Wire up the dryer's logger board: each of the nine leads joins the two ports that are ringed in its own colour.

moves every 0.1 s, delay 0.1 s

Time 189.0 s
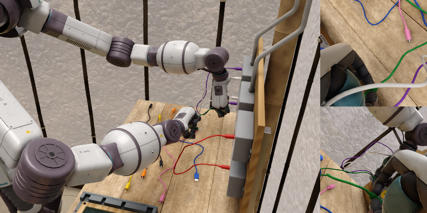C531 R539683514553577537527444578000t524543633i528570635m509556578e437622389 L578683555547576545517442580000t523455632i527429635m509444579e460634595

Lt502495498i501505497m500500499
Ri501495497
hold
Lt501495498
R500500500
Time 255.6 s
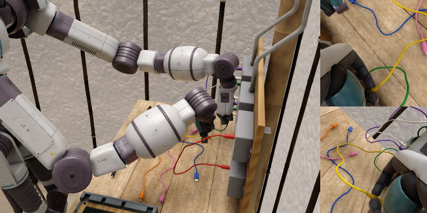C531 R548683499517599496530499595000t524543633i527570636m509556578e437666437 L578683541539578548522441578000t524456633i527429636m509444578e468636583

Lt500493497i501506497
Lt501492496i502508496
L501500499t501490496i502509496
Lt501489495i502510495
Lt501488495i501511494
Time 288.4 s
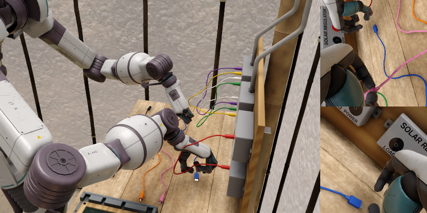C531 R538703471505599490599493486015t524534633i526583635m509555593e443625388 L533681535548581534478473594000t523456633i527430636m509444578e430662618

L504489494508514515500
L507490494508513515500
L514491492508513514500
L524492490508513513500
L540497488506509510500
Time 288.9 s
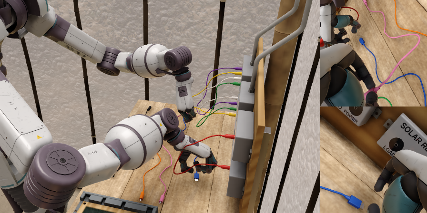C531 R538703471506599490599493486015t524534633i526583635m509555593e443625388 L538676532537586536509458590000t523456633i527430636m509444578e449651609

L552502489503505506500
L557510493
L556515500
L548517505
L539514506
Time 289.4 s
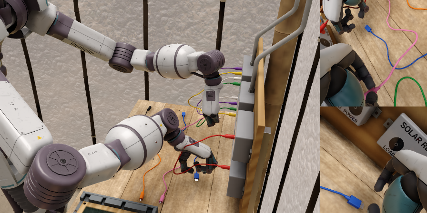C531 R538703471505599490599493486015t524534633i526583635m509555593e443625388 L564681529533587537516456589000t523456633i527430636m509444578e464639593

L526510504
L515506502
L506502501
Lt502491496i502509495
L500500501t501495498i501506497
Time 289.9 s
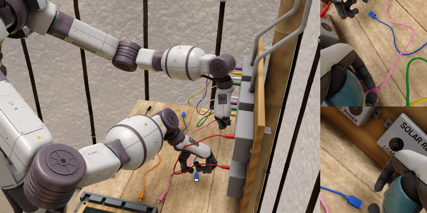C531 R538703471505599490599493486015t524534633i526583635m509555593e443625388 L572684530534587537515456589000t524456633i527430636m509444578e467636589

hold
hold
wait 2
L501500499
hold
hold
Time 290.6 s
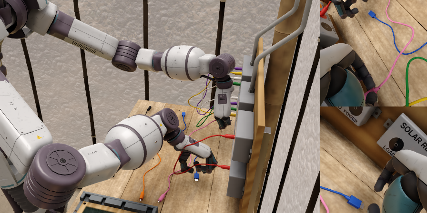C531 R538703471505599490599493486015t524534633i526583635m509555593e443625388 L572684530534587537515456589000t524456633i527430636m509444578e467636588

hold
L501500499
L503500499500500501500
L505500498501500502500
L506500498501500503500
L506500497
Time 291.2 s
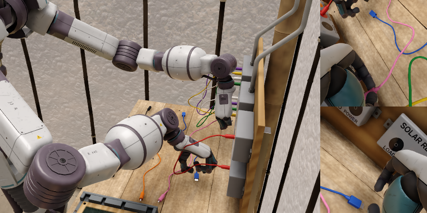C531 R538703471505599490599493486015t524534633i526583635m509555593e443625388 L573684530532587538516456588000t524456633i527430636m509444578e469634586

L504500498
L503500499
L502499500
L502499500
L502500500
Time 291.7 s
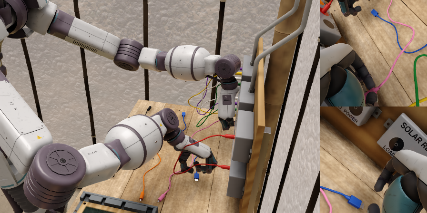C531 R538703471505599490599493486015t524534633i526583635m509555593e443625388 L575684529531587538516456588000t524456633i527430636m509444578e470633584

hold
hold
Lt502493497i502507496
Lt502492496i502508495
Lt502490496i502509495
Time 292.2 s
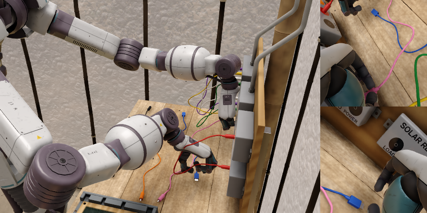C531 R538703471505599490599493486015t524534633i526583635m509555593e443625388 L576684529531587538516456588000t524456633i528430636m509444578e470632583

L500500500500503500500i501510495
L500499499500509499500t502489495i502511494
L501499499499511498500i502511494
L503499499499507499500t502486493i502513492
L504500498t502483491i502515491
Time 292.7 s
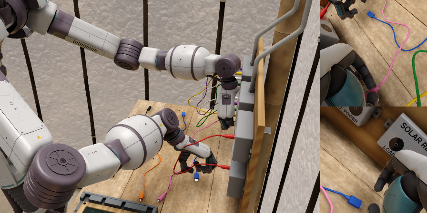C531 R538703471505599490599493486015t524534633i526583635m509555593e443625388 L576684529537587534525456586000t525456633i528430636m509444578e470633584

L505499497t502481490i503518489
L505499497t502479488i504520487
L505499498t502476486i504522485
L505499498t502475485
hold
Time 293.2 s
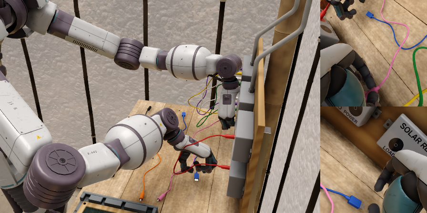C531 R538703471506599490599493486015t524534633i526583635m509555593e443625388 L577684528536587533525456586000t526456633i529430636m509444578e471631583

Li504522484
L503500497
hold
hold
L502499499t502482490i504517490
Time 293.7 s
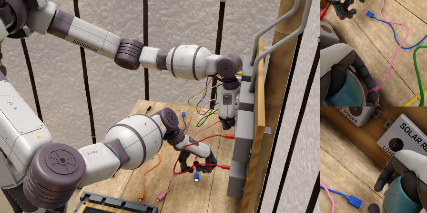C531 R538703471506599490599493486015t524534633i526583635m509555593e443625388 L577684528537587533526456586000t525456633i527430636m508444578e471631583

L500499500t500495498i501505498
Lt500501500i500499500
L500500500
L497501501t500501500
L494502502t500501500i500499500
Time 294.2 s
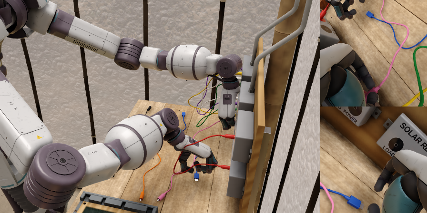C531 R538703471505599490599493486015t524534633i526583635m509555593e443625388 L577684528537587533526456586001t525457634i527428636m508444578e470632584

L490503503t501504500i500497500
L489503504t500505499i499494499m500501505
L492502503m500501507
Lt499501500i500498500m500500507
Lt499499500m500500508
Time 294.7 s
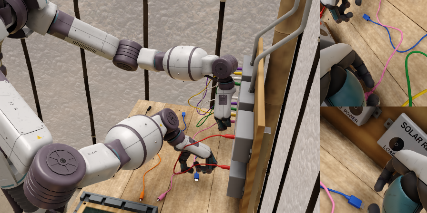C531 R538703471505599490599493486015t524534633i526583635m509555593e443625388 L573685530537587533525456586008t525462633i526423635m508445584e468635587

Lm500500507
Lm500501506
Lt500496500i500504500
L500499500t500495500i500505500m500500502
Li500506499
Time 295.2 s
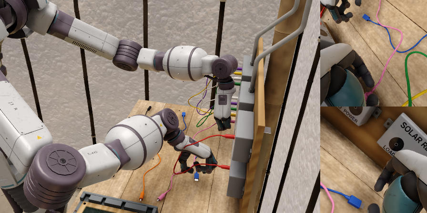C531 R538703471505599490599493486015t524534633i526583635m509555593e443625388 L573685530536587533525456586003t524459633i527425636m508446592e468635587

Lt500497500i501506500
Lt500497500i501505500
Lt500497500i501505500
Lt500496500i500505499
Lt500500499i500501499
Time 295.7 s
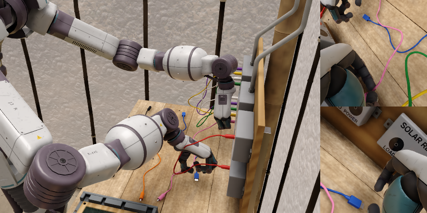C531 R538703471505599490599493486015t524534633i526583635m509555593e443625388 L573685530536587533525456586000t524455634i528433636m509446593e468635587

Lt501493497i501507496m500500498
Lt502487493i503513492m500501496
Lt503482491i504517490
Lm500500496
Lm500500496
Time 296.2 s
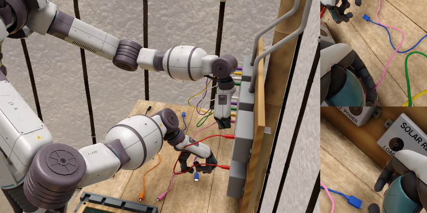C531 R538703471505599490599493486015t524534633i526583635m509555593e443625388 L573685530537587533525456586000t525453633i528435635m509446589e468635587

Lm500500496
Lt502485493i503514492m500500496
Lt501489495i502510495m500500496
L503500499t501492496i502508496m500500496
L506501498t501490495i502510494m500500496
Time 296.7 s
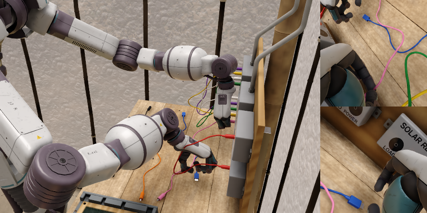C531 R538703471505599490599493486015t524534633i526583635m509555593e443625388 L573685530536587533525456586000t524453633i528435635m509446582e468635587

L509501497t502488494i502512493m500499497
L511500497t501486493i502513492
L513500497t501484492i503515491m500498499
L513500497t500483491i503516491m500499499
L513501496i503516490
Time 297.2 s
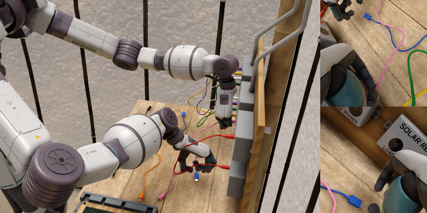C531 R537702472506599490599493486015t524534633i526583635m509555593e443625388 L575684529537587533525456586000t527453633i528435635m509444579e469633585

R503502500500500500500 L512503496
L512503497
L513503499
hold
R503504499 L513502498
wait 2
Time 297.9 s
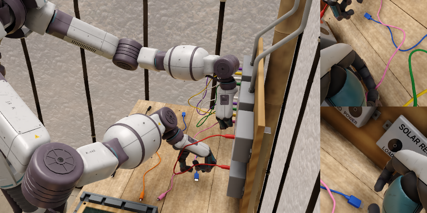C531 R537702472506599490599492486015t524534633i526583635m509555593e443625388 L575685529537587533525456586000t528453632i529435635m509444579e470633584

L506501499t499486493i502513492m500500501
L501500500t498496498i500502497m500501506
L500501500t497508501i498488500m500501511
R501501500 Lt497513502i498484500m500499509
R500492500500499500500 L499497498t497515503i498483501m500500508
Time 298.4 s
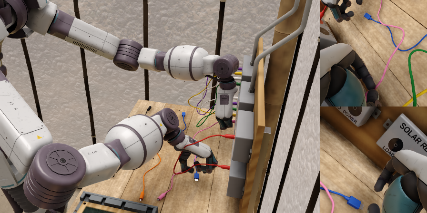C531 R538703471506599490599493486015t524534633i526583635m509555593e443625388 L575685529537587533525456586003t526459633i527425635m509445588e469634586

R499486500501498500500 L494491496t498509501i499492501
R500494499 L487481491t499502499m500501503
R499509499 L480475486t500499499i500501500
R500513500 L472469479
L466466475
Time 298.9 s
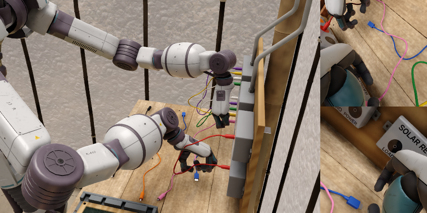C531 R538703471506599491599493488015t524534633i526583635m509555593e442626387 L567675524537587533525456586014t524466633i526417635m509446593e468635588

R501500500 L461463472500498500500
L458466475499496500500
L458475484496490500500
L461484496493485500500
L468495507492481500500
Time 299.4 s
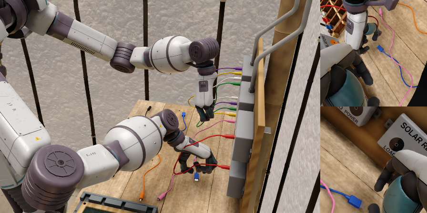C531 R538703471506599491599493488015t524534633i526583635m509555593e442626387 L547661515534588533514460591014t524466633i526417635m509446593e462641592

L475502514492480500500
L480507518492480500500
L483510520492481499500
L484511521492481499500
L485513522492481499500
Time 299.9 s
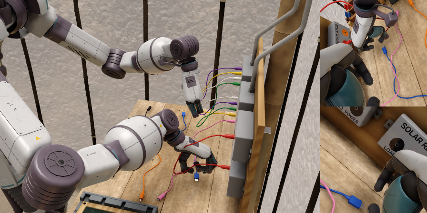C531 R538703471506599491599493488015t524534633i526583635m509555593e442626387 L536665523524592530482474595014t524466633i526417635m509446593e449653603

L486513523492480499500e468523515
L487514525493480499500e466523515
L486514526493481499500
L486515527493481498500
L486515527494480498500
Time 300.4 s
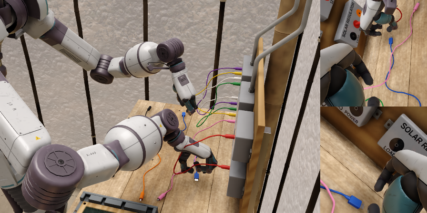C531 R538703471506599491599493488015t524534633i526583635m509555593e442626387 L529672536516596524451487586014t524466633i526417635m509446593e433664611

L486515528494480498500
L486515529494481498500
L486517531494481498500
L486517532495480498500
L486517534495480498500
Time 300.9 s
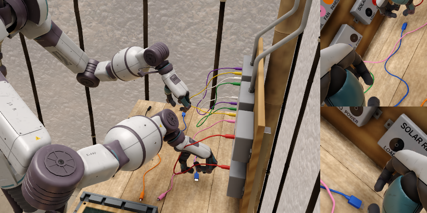C531 R538703471506599491599493488015t524534633i526583635m509555593e442625387 L522680550511598518424497565014t524466633i526417635m509446593e413672618

L485517534495480498500e459515505
L486518536495480499500e459514503
L487518537495480499500
L491517539495480498500
L497519542496480498500
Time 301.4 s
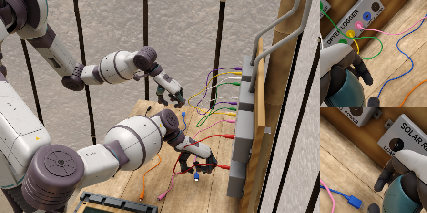C531 R538703471506599491599493488015t524534633i526583635m509555593e442625387 L516688568509599511406504534014t524466633i526417635m509446593e393678620

L506519544496481498500
L522515542497485499500
L536512537498491499500
L543511529
L540515522500499500500
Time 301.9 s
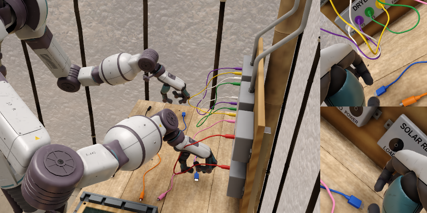C531 R538703471506599491599493488015t524534633i526583635m509555593e442625387 L527696588508599507401507513014t524466633i526417635m509446593e393679620

L525516512
L511514504
R499499500 L501508499501500499500
L500503499
hold
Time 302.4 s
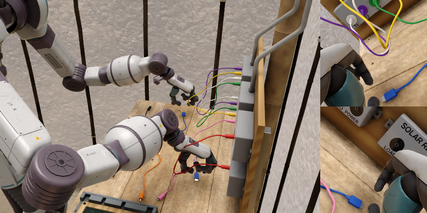C531 R538703471506599491599493488015t524534633i526583635m509555593e442626387 L534701591508599508401507512014t524466633i526417635m509446593e397678619

hold
hold
R500506505
R500512510
R500519515e506509513
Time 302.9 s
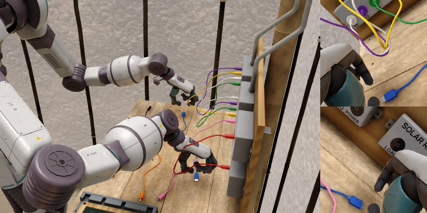C531 R538705473506599491599493488015t524534633i526583635m509555593e443627389 L534701590508599508401507512014t524466633i526417635m509446593e397678619

R502521516e506509514
R502520512
R501518507
R500513502
R499509500
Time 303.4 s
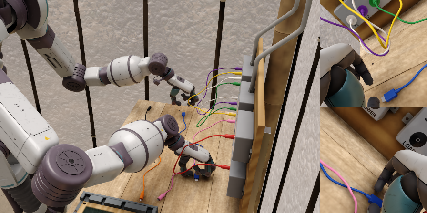C531 R538714478506599491599493488015t523534633i526583635m509555593e445631394 L534701591508599508401507513014t524466633i526417635m509446593e397678619

R499506499t501500500
hold
hold
R500505500t501501501i500497500m500500499
Rt501505499i501493498m500500496
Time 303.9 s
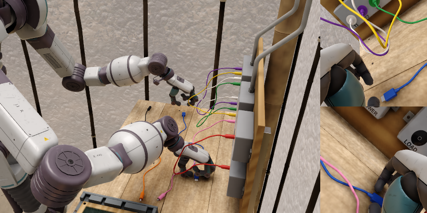C531 R538714478506599491599493488014t523534632i526583635m509555593e444632394 L534701591508599508401507513014t524466633i526417635m509446593e397678619

Rt502511497i502488495
Rt503516495i503485493m500500496
R502502499t502514496i502488495m500500496
Rt502513497m500500496
Rt502513496i502488496m500500496
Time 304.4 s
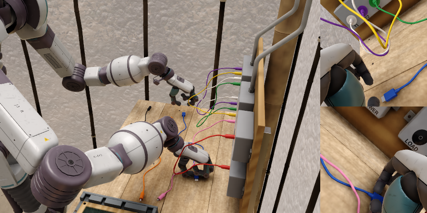C531 R538715478506599491599493488003t524541630i527575633m509555586e444632394 L534701591508599508401507512014t524466633i526417635m509446593e397678619

Rt502514495i502487494m500500496
R500502499t503514495i503485494m500500496
Rm500500496
R500501499496500500500
R500500501488501501500m500501497
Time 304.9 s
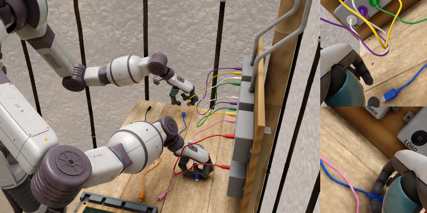C531 R538714478506599490599493488002t524542632i528574634m509555580e445632395 L534701591508599508401507513014t524466633i526417635m509446593e397678619

R501499502482501502500e521497524
R500499502479501503500
R500499501478501503500
R500500501478502503500
R500500501478502502500t503517492i502484491
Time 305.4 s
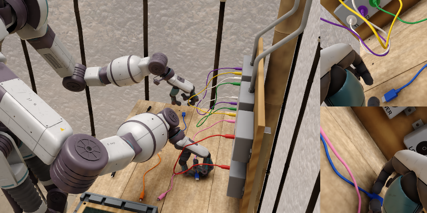C531 R538713477501591458599493488003t524542632i528574634m509556578e455631408 L534701591508599508401507512014t524466633i526417635m509446593e397678619

R500501501478502502500e520498536
R500499501482501502500
R500496501
R500490499499500501500
R499482498507500500500
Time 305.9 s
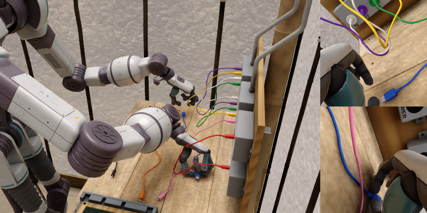C531 R538711477498579439599493488002t524543632i532573635m509556578e460630417 L534701591508599508401507513014t524466633i526417635m509446593e397678619

R500479498513499499500
R499480498515499498500
R499486499512499499500
hold
R501499501502500500500
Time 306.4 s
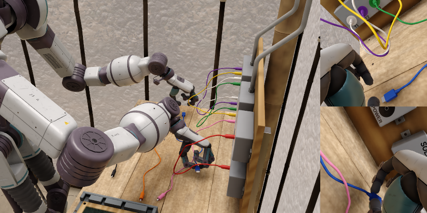C531 R538703477501589455599493488002t524543632i532573635m509556578e456627407 L534701590508599508401507513014t524466633i526417635m509446593e397678619

hold
hold
hold
R499493500e502494498
R499483501t504517492e503490496
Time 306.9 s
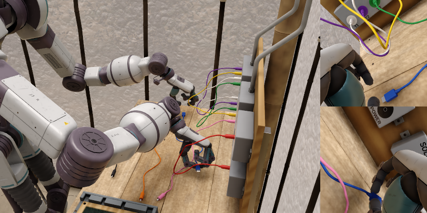C531 R538703477501590455599493488002t524543632i532573635m509556578e456627407 L534701590508599508401507513014t524466633i526417635m509446593e397678619

R501466504e506484496
R503455508500499500500e508481497
R505452513501493502500e509478496
R507457517502487503500e508477495
R509466518502482504500
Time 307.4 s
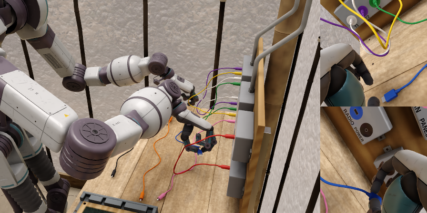C531 R540683482504590457600495497002t525543633i532574635m509556578e460617404 L534701591508599508401507513014t524466633i526417635m509446593e397678619

R510473517503481504500
R509480516503480505500
R508483515503480504500
R509483514503479504500
R508483513504479503500e499484489
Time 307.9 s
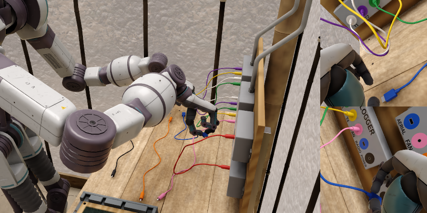C531 R545672490511592463595501531002t525543633i532574635m509556578e461609400 L534701591508599508401507513014t524466633i526417635m509446593e397678619

R508482512504479502500
R508482512504479502500
R508482511504479501500
R508482511504480500500t505517492i499483491
R506482510504480500500
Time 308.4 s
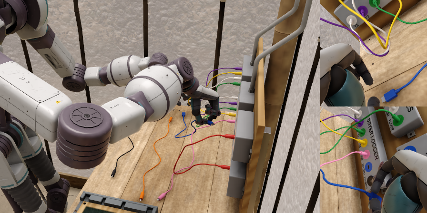C531 R549662497521594473578500562001t526543633i533573635m509556578e460602396 L534701591508599508401507513014t524466633i526417635m509446593e397678619

R506481509504479499500
R506480508505479498500t505518490i494483489
R506483508505480498500e498487493
R506488509505480498500
R507496510504480498500i503486492
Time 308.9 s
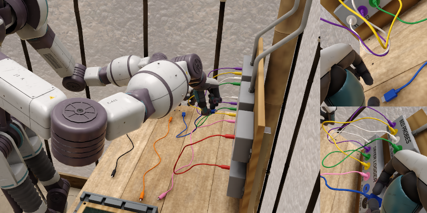C531 R552653502531595489552494585002t529541634i527572634m509556578e459596393 L534701590508599508401507513014t524466633i526417635m509446593e397678619

R507517510504482499500
R507536511503486499500
R506551512502492499500
R507555514e504526518
R514551519e509523527
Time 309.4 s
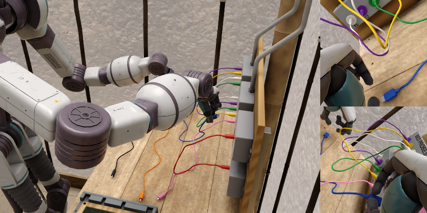C531 R556671508533594499533489594002t530542634i529573635m509556578e460605398 L534701590508599508401507513014t524466633i526417635m509446593e397678619

R522542525e514520535
R527530524t500518489i501485492e515516537
R527522518e513511532
R523510509
R514505503
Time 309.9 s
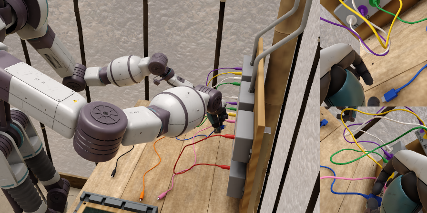C531 R568685518533594499533489594002t529542634i528573635m509556578e467612414 L534701591508599508401507512014t524466633i526417635m509446593e397678619

hold
R501499500
hold
hold
Rt499518489
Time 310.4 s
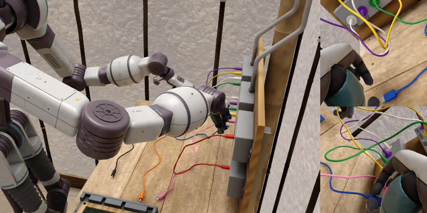C531 R569685518534594499533489594002t529542634i528573635m509556578e467612415 L534701591508599508401507513014t524466633i526417635m509446593e397678619

R499501500
R497500500
R494500501
R491500502
R490500503
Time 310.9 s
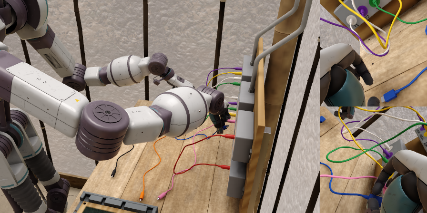C531 R567685518534594499534489594002t528542634i528573636m509556578e467612414 L534701591508599508401507513014t524466633i526417635m509446593e397678619

R492500503
R495500502
hold
hold
hold
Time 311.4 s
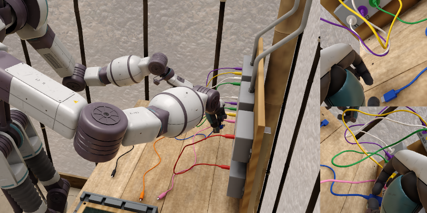C531 R565686519534594499533489594002t528542634i528573636m509556578e466613413 L534701591508599508401507513014t524466633i526417635m509446593e397678619

R499501498501503501500t499518489
R497503497502506502500
R494506494503512504500
R492508492504516504500
R492509491505518505500
R492509492505519505500e490516494
